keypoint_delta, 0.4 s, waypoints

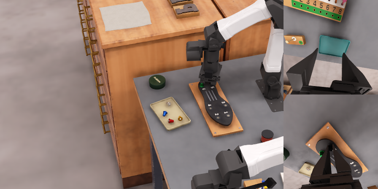R 209 1215 1464, -1 100 1, 96 1 -29, 12. L 207 1160 780, -1 100 4, 20 4 -98, 75. Camera 2048, -4 66 75, 100 6 0

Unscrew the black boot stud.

R499500500508500483488500517 L500500500
